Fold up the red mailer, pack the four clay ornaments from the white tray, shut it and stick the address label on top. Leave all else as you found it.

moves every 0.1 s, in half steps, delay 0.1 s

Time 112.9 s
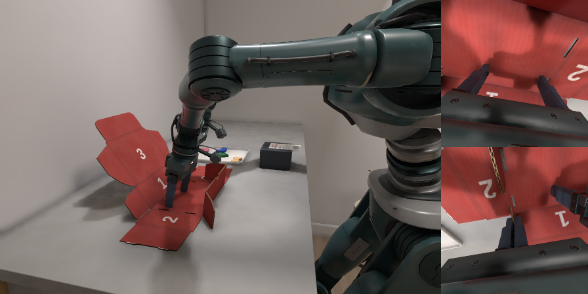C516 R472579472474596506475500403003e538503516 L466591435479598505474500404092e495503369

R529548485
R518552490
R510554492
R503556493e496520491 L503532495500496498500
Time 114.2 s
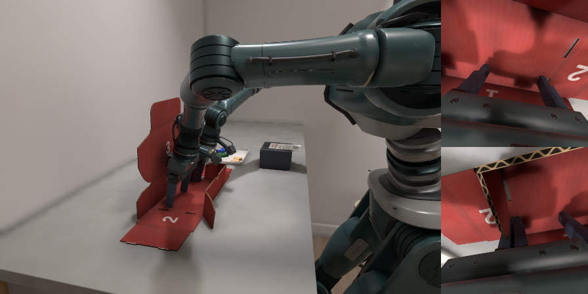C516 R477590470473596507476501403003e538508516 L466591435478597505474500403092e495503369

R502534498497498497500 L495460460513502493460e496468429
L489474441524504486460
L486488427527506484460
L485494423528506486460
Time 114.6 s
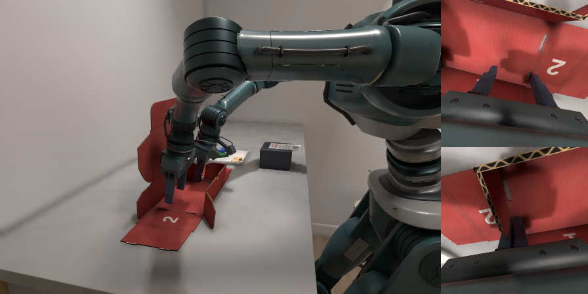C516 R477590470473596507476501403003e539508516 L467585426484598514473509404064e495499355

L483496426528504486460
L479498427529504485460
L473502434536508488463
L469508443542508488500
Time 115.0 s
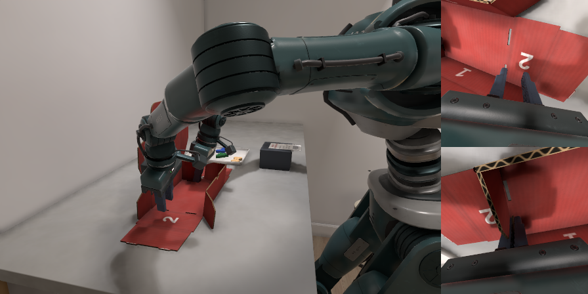C516 R477590470473596507476501403003e539508516 L463583408496592539471536411024e501503331

L464510449545508490500
L459510456545508492500e525552476
L447512475538506494500
L436514496528504496500
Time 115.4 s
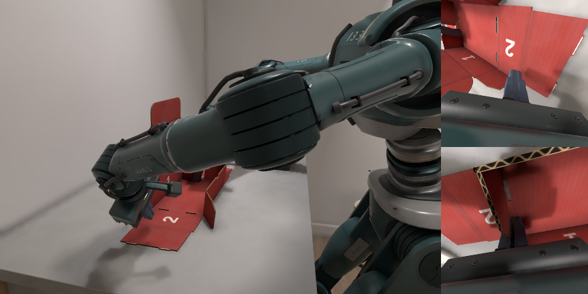C516 R477590470473596507476501403003e539508517 L455584397505574567470565430000e509515320

L437516512518504496500
L438516518512502497500
L448514526510502498500
L476514540
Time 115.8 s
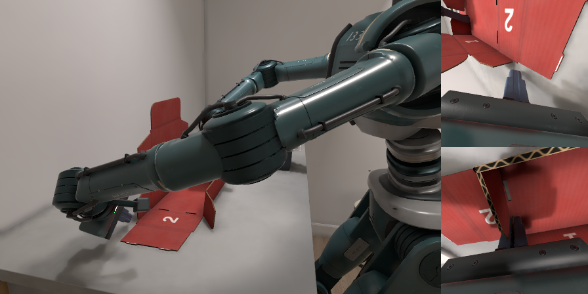C516 R477590470473596507476501403003e539508517 L442587399508564576470575441000e504524333

L500510553
L509510557
L514508546e498494500
L527500512
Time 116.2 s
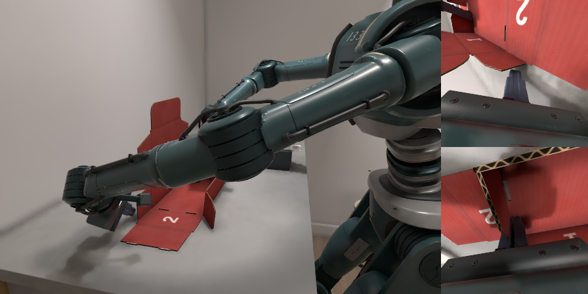C516 R477590470473596507476501403003e539508516 L443588410509563577470575442000e502527342

L537490481498498502500
L547484479495498515500
L552480493492496526500
L554482512483492535500
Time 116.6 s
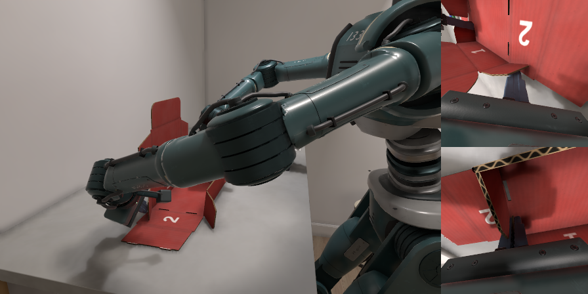C516 R477590469473596506477500403003e539508517 L452585408502566575465571439000e506523329

L554488529479490535500
L538492534481492527500
L521498530484492518500
L514500528485492514500
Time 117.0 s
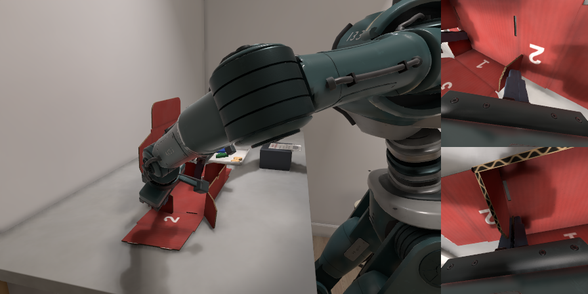C516 R477590469473596506477500403003e539508516 L462582414480574564455551427000e507509321

L512502528485492514500
L506504538479488515500
L498504546473482516500
L488504548471478515500
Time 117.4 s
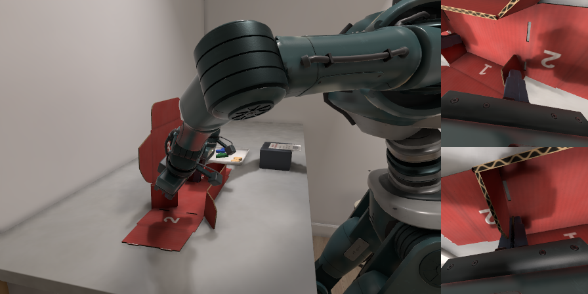C516 R477590469474596507477500403003e539508516 L464582421467579551456535417000e502504328

L479504542474480512500
L473504535479486509500
L472506529485490505500
L478506519492494502500
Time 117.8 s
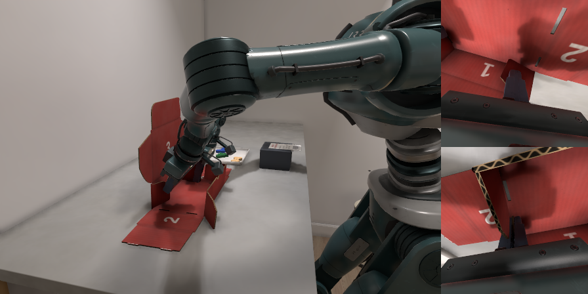C516 R477590469474596507477500403003e539508516 L460582429454583531465516408000e497506343

L486506509
hold
hold
hold
L515506466506504490500
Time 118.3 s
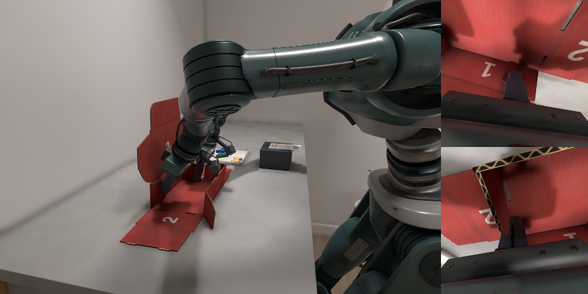C516 R477590469474596507476500403003e538508516 L459583431454584529467514407000e496506348

L534510431512510479500e520486414
R502534502 L518518418513512466500e525492412
L493522422511510459500e528512426
L497520425498504466500e526520443
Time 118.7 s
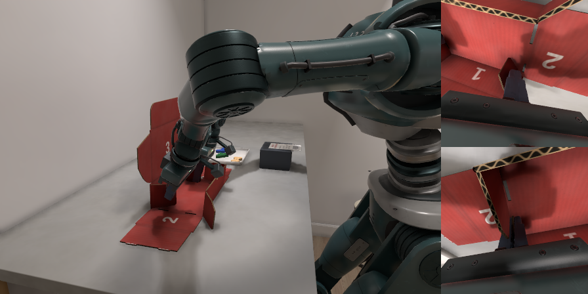C516 R477590469474596507476500403003e538508516 L463584419468587536464524410000e499505335

L519518420482498475500
L535516420473496479500
L538516422469494482500
L543514427472496486500
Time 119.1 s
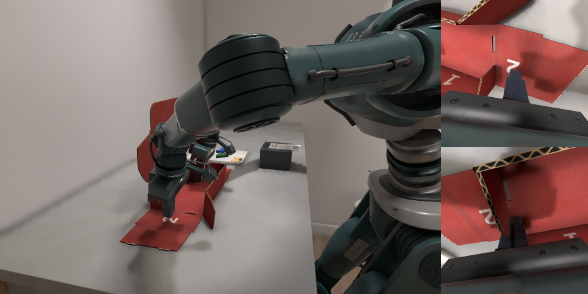C516 R477590469474596507476500403003e538508516 L467588402487595528470523408000e504506325

L551512433478496486500
L566508448488498490500
L580504466e526490461
L588504489498500498500
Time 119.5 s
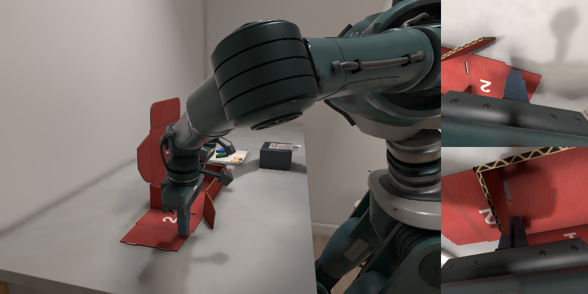C516 R477590469474596507476500403003e538508516 L480589388496599513474511404000e508505318

L589502511
L580504535
L562504556
L519502565
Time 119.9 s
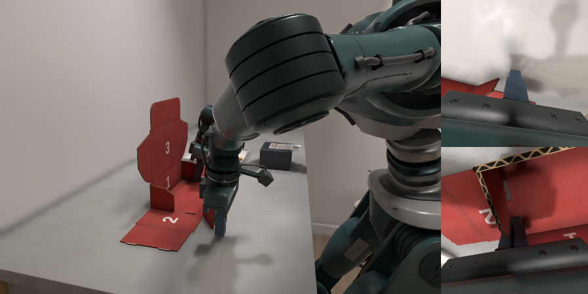C516 R477590469474596507476500403003e538508516 L499589389496599512474510404000e510505315

L474502565
L449502538497500503500e474496549
L444500506492500508500e486488522
L436496490497500507500e498490502
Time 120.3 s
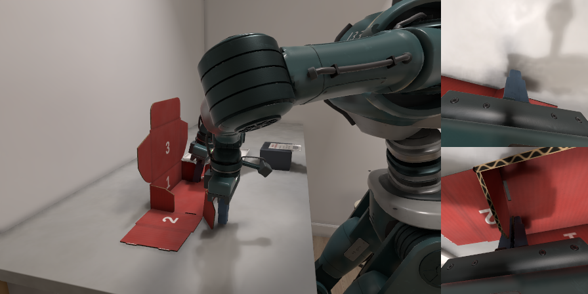C516 R477590469474596507476500403003e538508516 L497590401495599510474509404000e503506327

L430494489504500501500e504492491
L431490501505500497500e498492502
L438488518501500494500
L447486539494500493500
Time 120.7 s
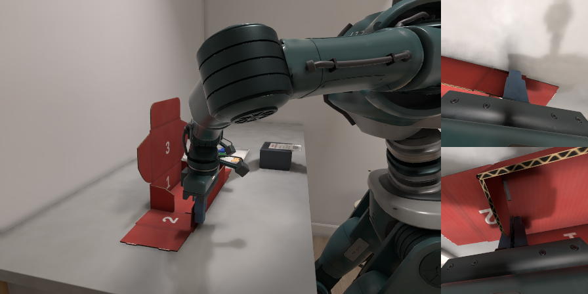C516 R477590469474596507476500403003e539508516 L484588399493599511474509404000e503504327

L458484552490500492500
L476484559495500489500
L491486561503500487500
L506498556513500487500
